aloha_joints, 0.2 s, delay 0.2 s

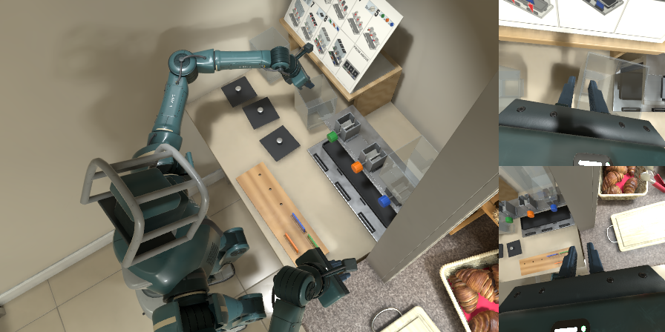R joints 152 57 -111 115 -70 81 42, 420 -216 443, 56 14 -82, 25 -97 1, 20. L joints 114 66 -121 81 -90 55 23, 582 475 190, 49 6 -87, 12 -99 -1, 26. Torso joints 360. Base. Camera 273 -358 1392, 2 43 -90, 96 -26 -11
[1.996, 1.149, -2.119, 1.417, -1.578, 0.959, 0.398, 0.23, 2.659, 0.990, -1.930, 2.004, -1.228, 1.405, 0.730, 0.18, 0.360, 0.000, 0.000, 0.000]

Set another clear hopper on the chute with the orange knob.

[1.996, 1.149, -2.119, 1.417, -1.577, 0.960, 0.398, 0.12, 2.659, 0.991, -1.930, 2.004, -1.228, 1.405, 0.730, 0.18, 0.360, 0.000, 0.000, 0.000]
